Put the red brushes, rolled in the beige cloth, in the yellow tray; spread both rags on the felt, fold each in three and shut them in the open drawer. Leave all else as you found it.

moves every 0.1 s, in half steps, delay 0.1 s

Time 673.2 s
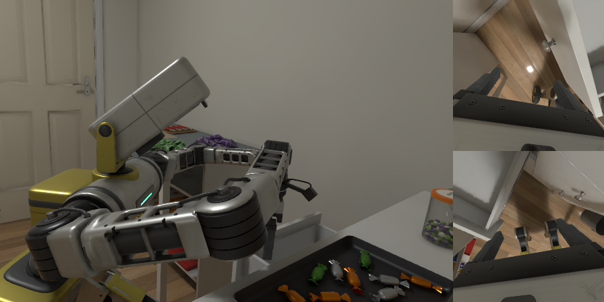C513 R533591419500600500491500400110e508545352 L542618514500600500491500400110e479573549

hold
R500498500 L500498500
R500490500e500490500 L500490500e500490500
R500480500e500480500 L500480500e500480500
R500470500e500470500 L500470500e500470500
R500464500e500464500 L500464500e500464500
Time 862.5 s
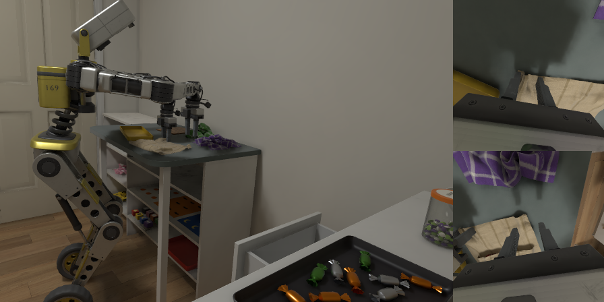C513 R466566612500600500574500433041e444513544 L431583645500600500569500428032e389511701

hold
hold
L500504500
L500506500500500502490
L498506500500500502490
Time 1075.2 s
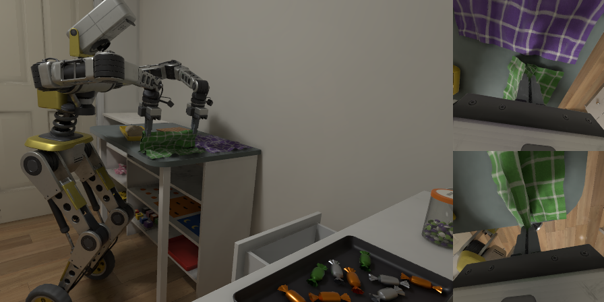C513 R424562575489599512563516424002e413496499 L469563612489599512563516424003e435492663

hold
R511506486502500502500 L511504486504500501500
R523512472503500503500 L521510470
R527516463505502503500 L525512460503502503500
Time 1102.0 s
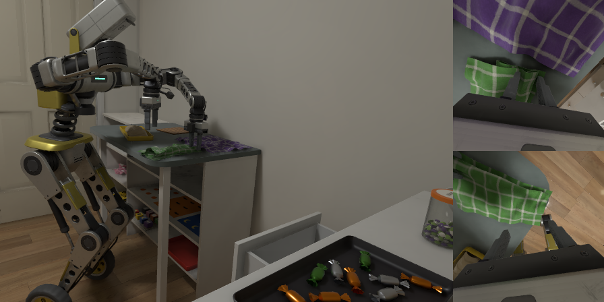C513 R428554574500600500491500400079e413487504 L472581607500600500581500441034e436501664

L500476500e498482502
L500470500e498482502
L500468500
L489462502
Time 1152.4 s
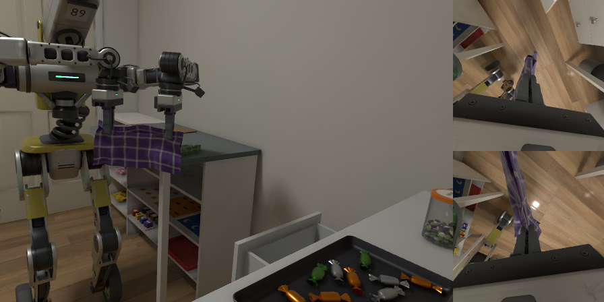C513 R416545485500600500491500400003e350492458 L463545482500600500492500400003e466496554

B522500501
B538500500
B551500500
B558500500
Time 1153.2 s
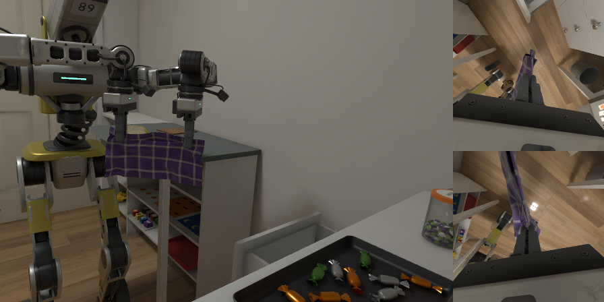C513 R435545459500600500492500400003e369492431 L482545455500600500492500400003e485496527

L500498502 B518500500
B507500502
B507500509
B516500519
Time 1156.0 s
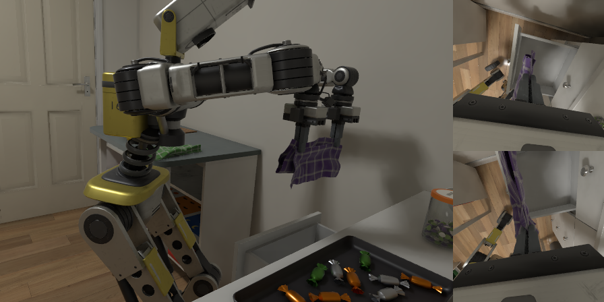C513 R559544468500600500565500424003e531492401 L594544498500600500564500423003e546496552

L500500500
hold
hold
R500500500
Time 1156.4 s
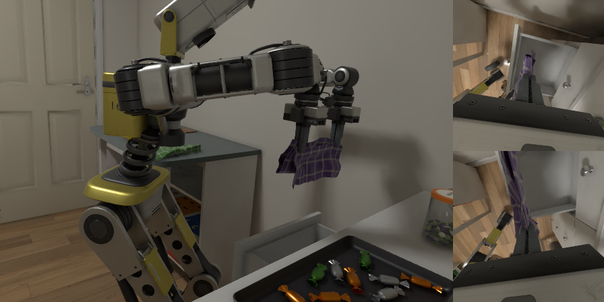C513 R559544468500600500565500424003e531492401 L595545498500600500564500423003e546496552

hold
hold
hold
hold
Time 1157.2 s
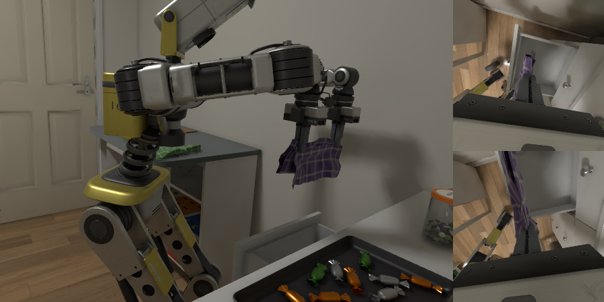C513 R559544468500600500564500424003e531492401 L595545498500600500564500423003e546496551

R500510500e500510500 L500508500e500510500
R500522500e500522500 L500520500e500522500
R500532500e500534500 L500532500e500532500
R500540500e500540498 L500542500e500540500
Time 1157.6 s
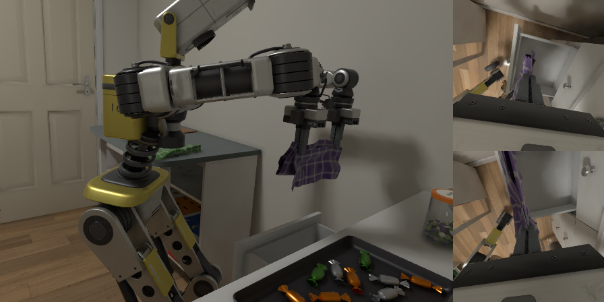C513 R559547468500600500565500424003e531494401 L595547498500600500564500423003e546498551

R498550500e500544498 L500552500e500544502
R500548500e500544498 L500548500e500544502
R500542500e500540500 L500542500e500540500
R500538500e500538500 L502538500e500538500
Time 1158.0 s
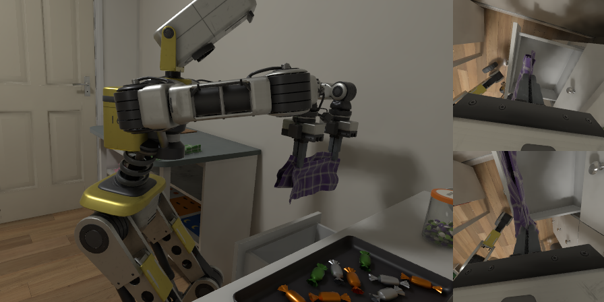C513 R559557468500600500565500424003e532503401 L595557498500600500564500423003e547507552

R500534500e500536500 L502534500e500536500
R500534500e500534500 L500534500e500534500
R500534500e500534500 L500534500e500534500
R498534500e500534500 L500532500e500534500
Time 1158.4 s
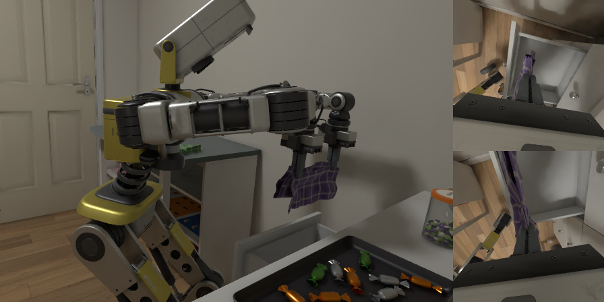C513 R559564468500600500564500424003e532511401 L595565498500600500564500423003e547515552

R500534500e500534500 L500532502e500534500
R500534500e500534500 L500534500e500534500
R500532500e500534500 L500534500e500534500
R498532500e500534500 L500534500e500534500
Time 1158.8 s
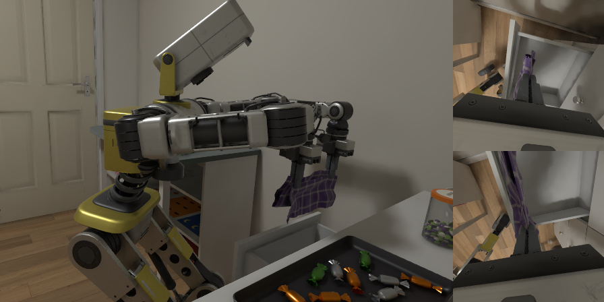C513 R559571468500600500564500424003e532518401 L595571498500600500564500423003e546522552

R500534500e498534500 L500534500e500534500
R500538500e500538500 L500538500e500538500
R500538500e500538500 L500536500e500538500
R500538500e500538500 L500538500e500538500
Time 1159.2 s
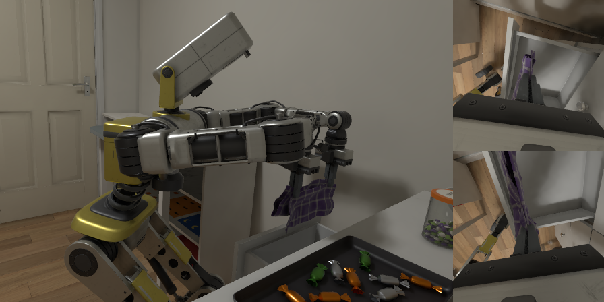C513 R559579468500600500564500424003e532526401 L595580498500600500564500423003e546530552

R500538500e500538500 L502538500e500538500
R500536500e500536500 L502536500e500536500
R500534500e500534500 L500534500e500534500
R498530500e498532500 L500530500e500532500
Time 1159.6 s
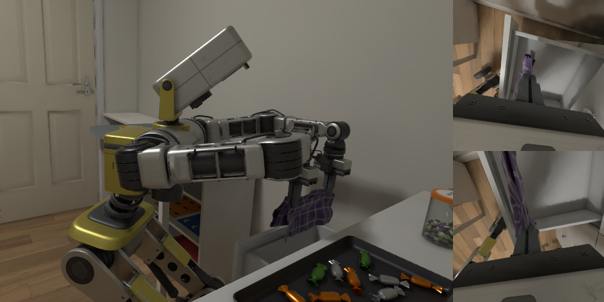C513 R559587468500600500564500424003e532534401 L595588498500600500564500423003e547538552

R498520500e498528500 L500520500e498528500
R500508500 L500508500
hold
hold
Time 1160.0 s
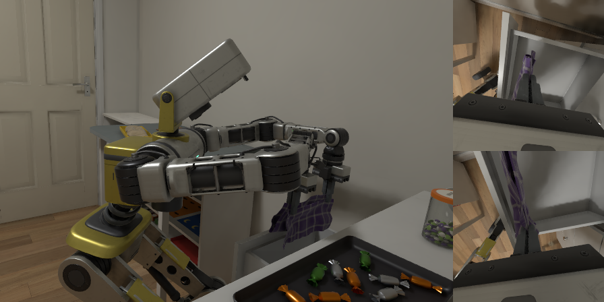C513 R559592468500600500564500424003e531539401 L595592498500600500564500423003e546543551

hold
hold
hold
hold
R500508500e500506498 L500506500e500506500
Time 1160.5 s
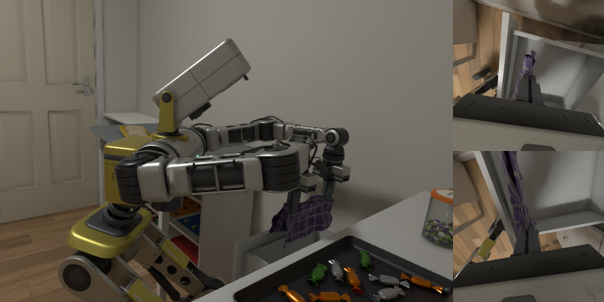C513 R559592468500600500564500424003e531539401 L595592498500600500564500423003e546543551

R500522500e500520498 L500522500e500520500
R500538498e500534498 L500538502e500534502
R500546500e500542498 L500548502e500542502
R500542500e500540500 L500542500e500540500
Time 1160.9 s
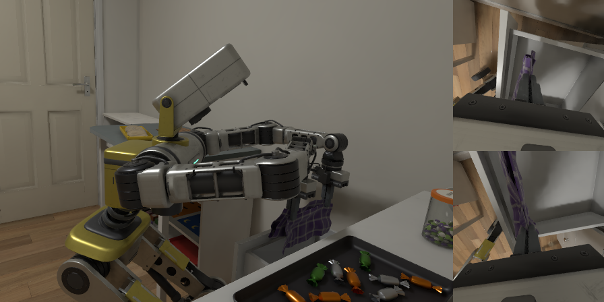C513 R559598468500600500564500424003e532543401 L595598498500600500564500423003e546547552

R498540500e500540500 L500540500e500540500
R500532500e498536500 L500532500e500536498
R500520500e498526500 L502520500e500526498
hold
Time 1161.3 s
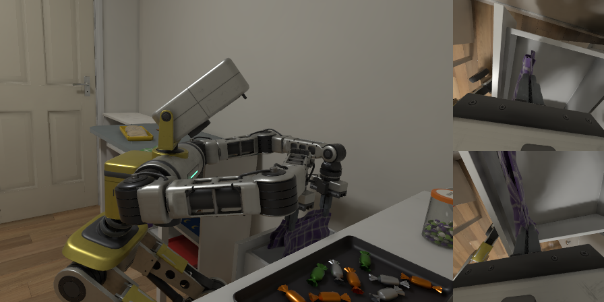C513 R559605468500600500564500424003e532552401 L595605498500600500564500423003e546556552

L500498500
hold
hold
hold
hold
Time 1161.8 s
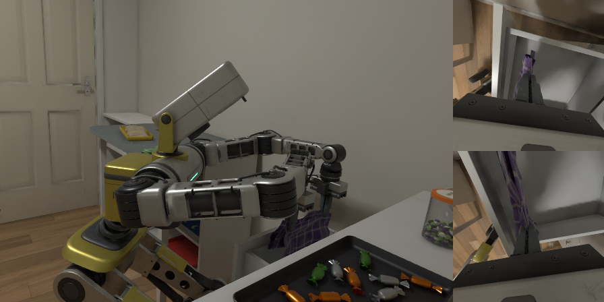C513 R559606468500600500564500424003e531553401 L595606498500600500564500423003e546557552

hold
R490514510505500505500 L490514510507500506500
R479528522512500511500 L481528520512500509500
R474534527514500511500 L476534523514500511500
R474534523514500511500 L478534524514500511500
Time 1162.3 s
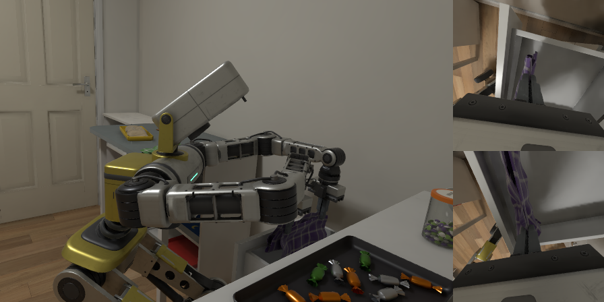C513 R557609470496600504564506424003e532556401 L593609500497600504564505423003e547558552

R482536518512500511500 L482536518512500511500
R487540513508500508500 L489540514510500508500
R490540510507500506500 L491540512509500506500
R492540508507500506500 L494540509507500506500
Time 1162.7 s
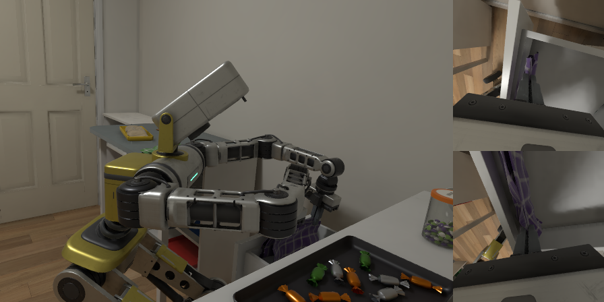C513 R552617474489598513563517425003e533563400 L589617505488598514563518425003e547561551

R502534498 L502534498
R511530486 L511528488
R515524481 L515524481
R515524481 L515524481
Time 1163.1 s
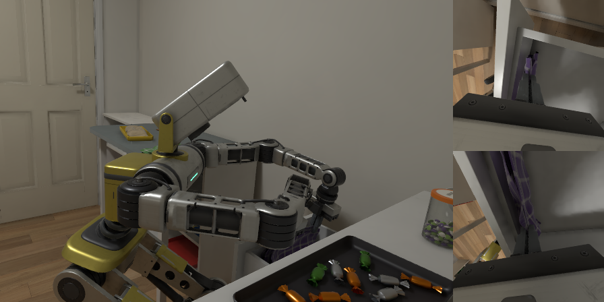C513 R553624473487598516563521425003e533568399 L589624504486598516563521425003e548564549

R509514488 L510514490
hold
R500500500
L500500500
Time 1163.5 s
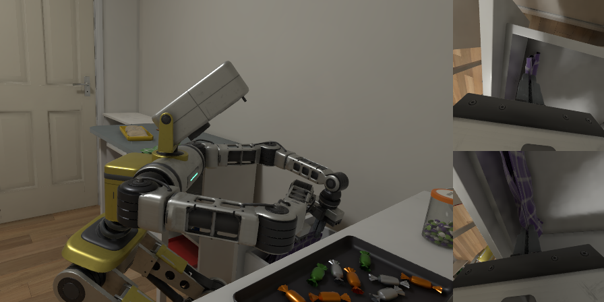C513 R555627471487598516563520425003e532570397 L591627502486598516563521425003e550566545

hold
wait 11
R500500498 L502502498
R508506492502500502500e499500496 L508506492502500500500
R514512483e498504491 L514510483
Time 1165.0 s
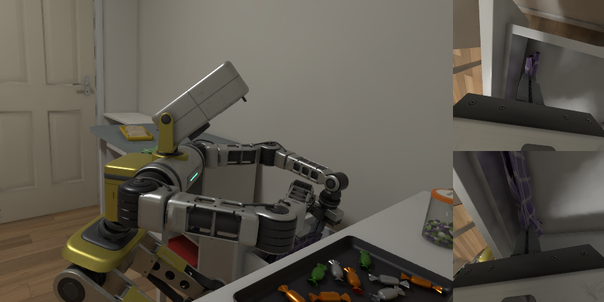C513 R555627471487598516563520425003e532570397 L591627501487598516563521425003e550566545

R517514477502500502500e497504487 L517514477502500500500
R517514479502500502500 L519514478502500500500
R519516480502500502500 L519516480
R517520477 L517518479502500500500
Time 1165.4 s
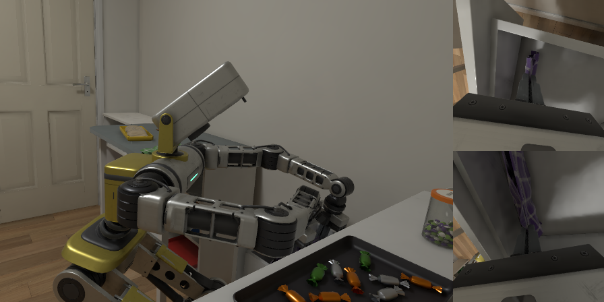C513 R558630467485597517562522425003e532571395 L595630497486597517563522425003e551568538

R517522477502500500500 L517522479502500502500
R517520479502500500500 L517520479
R511512488 L511512486502502500500
hold
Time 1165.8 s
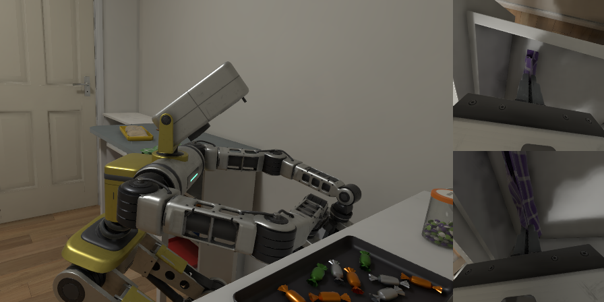C513 R562634463484597518562524426003e531573393 L598634493484597518563524426003e553571530

hold
hold
hold
R506510489 L508510492498498500500
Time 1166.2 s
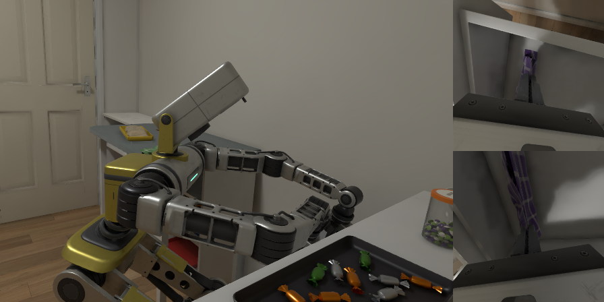C513 R563634462484597518562524426003e531574393 L599634492485597519562524425003e553571528

R515520481 L516520483
R520528476 L519526478498500498500
R519526478498500498500 L519524480498500498500
R517526479497500497500 L519526480497500497500
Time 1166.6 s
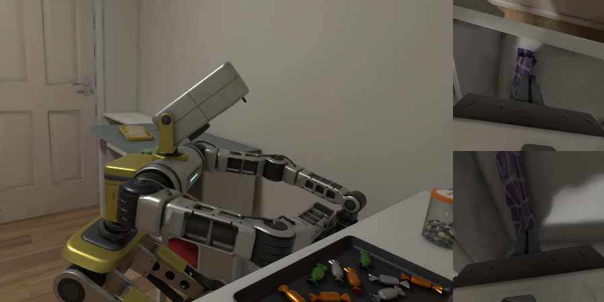C513 R566639458485597518562524425003e530576392 L602638489485597518563523425003e553573523

R515526481497500497500 L517528479
R515528481497500497500 L516528481497500497500
R515528481497500497500 L516526483497500495500
R512524484 L514522485497500495500
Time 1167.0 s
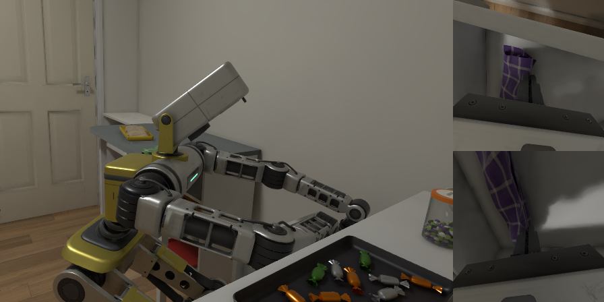C513 R569644454487598516563520425003e530578392 L605644485487598515563520425003e552577514

R511520488497500497500 L513522488
R509520488 L513520488498500498500
R508518490 L508518490e480514434
R506512493 L503512495e486510452
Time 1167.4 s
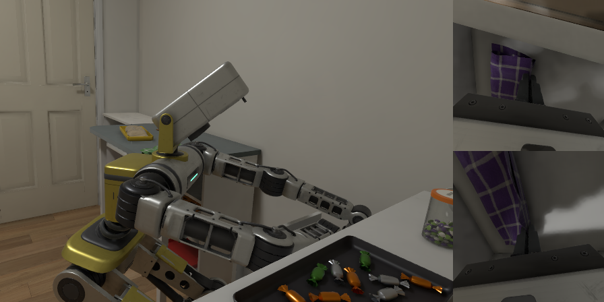C513 R572649452489598514563518424003e530580392 L608649482489598513563518425003e550581505

R500504498 L500504498e494504480
Le500500498
hold
hold
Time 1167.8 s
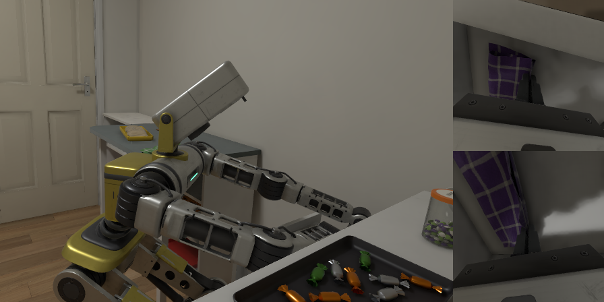C513 R572650451488598514563518425003e530581392 L608650481489598514563518425003e548582499

R500504498496500499500 L502502498498500500500e502498511
R502506498495500497509 L505506497494500499509e505498522
R505504495493500494500 L505504495495500497500e509498524
R506502491493500494519 L506500489495500495512
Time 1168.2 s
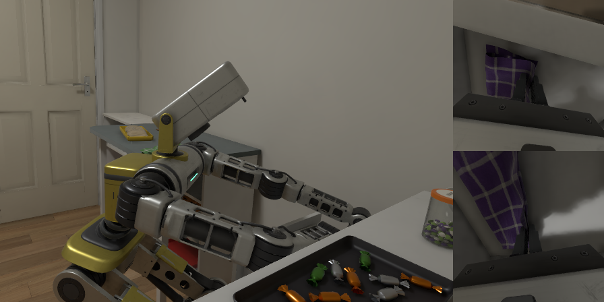C513 R572650451490599512563516424005e530581393 L608650481490599512563516424012e549581501

R508498492495500495500 L508498490493500494500
R508500492495500497512 L510500490493500494512
R508500490495500497500 L510498490493500494500
R508500490495500495500 L506498489495500495500
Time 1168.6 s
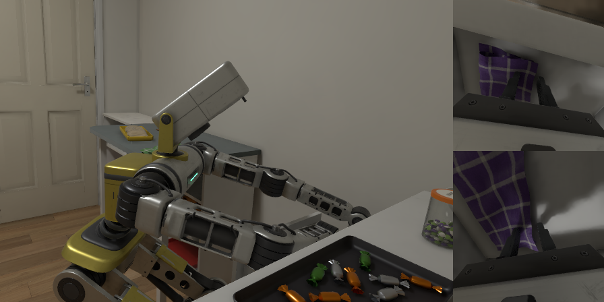C513 R574650449493599508564510424036e530580393 L610650479493599507564510424036e550581505

L505500495497500497500
R503498497497500497500 L503500497
R505498495497500497500 L503500495497500497500
R508496492495500497500 L506498489495500495500
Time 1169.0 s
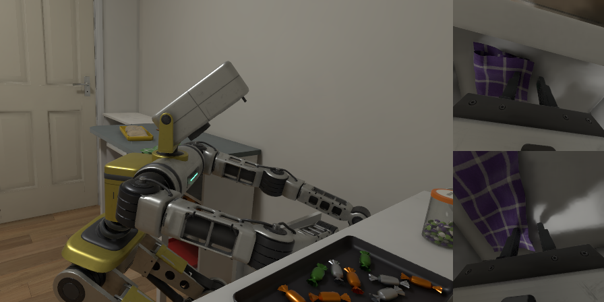C513 R575650447496600504564506423036e530579393 L611650477496600505564506424036e550581506

R509496488493500494500 L510496490493500494500
R509496488491500494500 L511494488493500494500
R511496488493500494500 L511496488493500494500
R510494490493500494500 L509494488493500494500
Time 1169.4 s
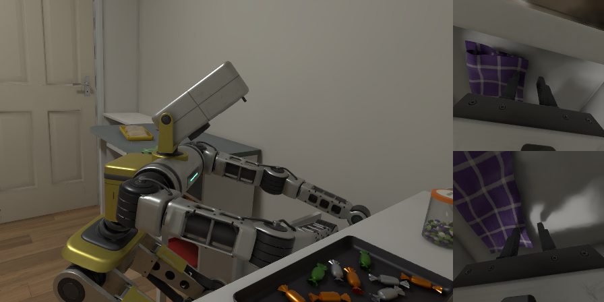C513 R577650445499600500564500423036e530577393 L613649476500600500564501423036e551580508

R506484491495500495500e502480498 L506484491495500497500
R503472495 L505472495497500497500
R503464495498500500500 L503466497
R503466497498500500500 L504466499498500498500
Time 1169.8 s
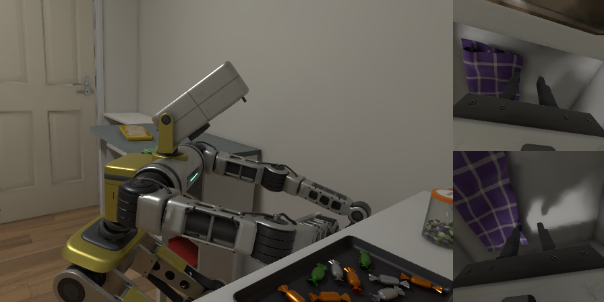C513 R578645443503600496564495423036e531574392 L615645473503600496564495423036e551578510

R502478500 L502478498
hold
hold
hold
R497466503 L495464505500500502503
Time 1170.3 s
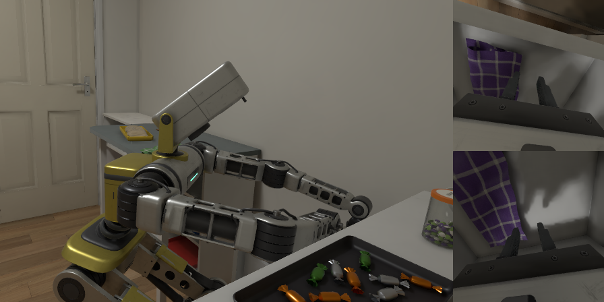C513 R579641443503600496564495423036e531572392 L615641473504600496564495423036e552576512

R492428508502500500504 L492428510502500502504
R489408512 L491410514
R489416514502498502500e498454500 L489418514502500502500
R483426521502498502500e499454506 L481426522502500502500
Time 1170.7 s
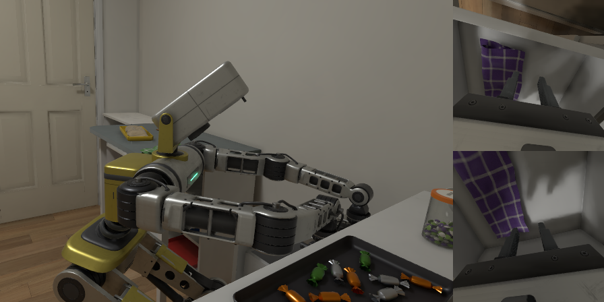C513 R578631444503600497564495423040e531566391 L614631474503600496564495423040e553570518

R475436531502500502500e500464510 L473434529502500502500
R469442536502500502500 L471442537503500503500
R469442536503500503500 L471442537e493462552
R469442536 L469444536503500503500
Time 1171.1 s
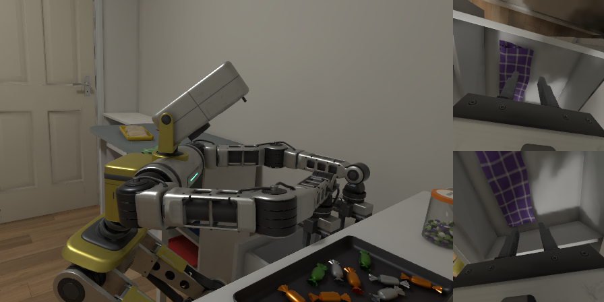C513 R572615450502600498564497424040e530558392 L609614481501600498564498423040e553562528

R472446533502500502500 L472446535
R483466521 L483466521
R494490507 L494488507500500502500
L500500500
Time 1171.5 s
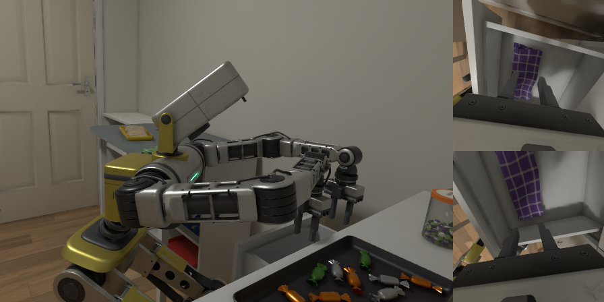C513 R567604457500600499565499424040e530553395 L603604487501600499564499423040e551556537

R500500500
hold
R500496500 L500496500
R500486500e498484498 L500488500e500484498
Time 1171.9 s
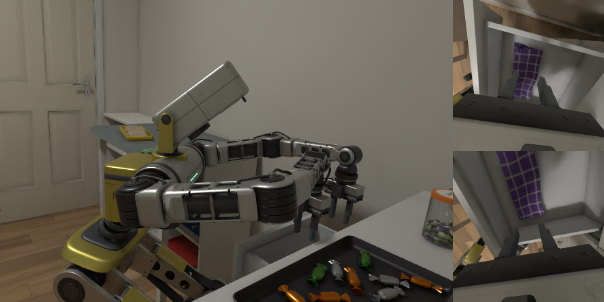C513 R567604457500600499565499424040e530553395 L603604487500600499564500423040e551556537

R500476500e498472498 L500476500e500472498
R500466500e500464498 L500466500e500464498
R500460500e500460498 L500460500e500460498
R500450500e500454500 L500450500e500456498
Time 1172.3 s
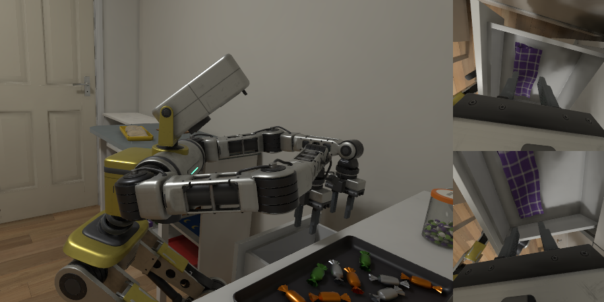C513 R567598457500600499565499424040e530548395 L603598487500600499564500423040e551551536

R500450500e498454500 L500448500e500454498
R502454500e500458500 L500454500e500458498
R500460500e500460498 L500460500e500460498
R500460500e500458498 L500462500e500460500
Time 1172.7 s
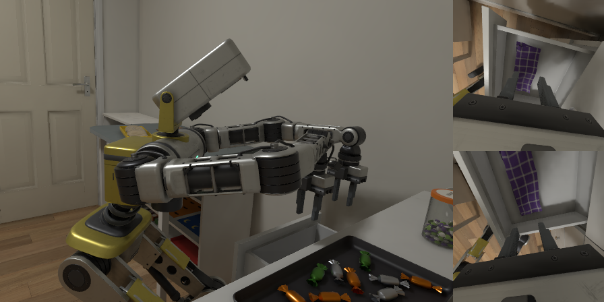C513 R567588457500600499565499424040e530538395 L603588487500600499564500423040e551541536

R500458500e500456498 L500458500e500456500
R500454500e500454498 L500454500e500454498
R500454500e500454498 L500452500e500452498
R500454500e500454498 L500454500e500454498
